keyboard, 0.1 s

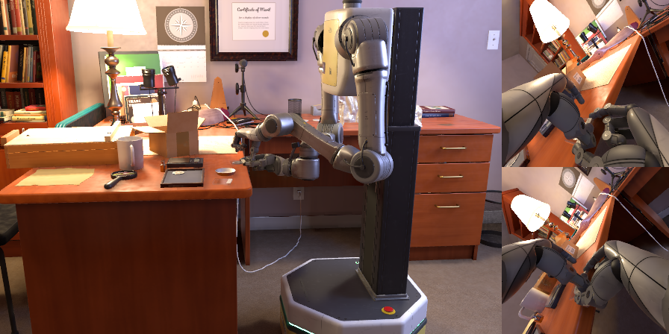R -21 419 1707, -98 0 -18, -18 6 98, 31, tips 13 18 134, 17 81 135, 7 48 68, -11 46 60. L -33 403 1731, -31 90 30, 65 43 -62, 29, tips 14 -19 123, 17 -81 123, 7 -47 80, -11 -44 71. Camera 1186, 0 25 97, 100 0 0

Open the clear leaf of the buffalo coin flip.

R> x15 L> r3 x4 thumb 1 -1 0
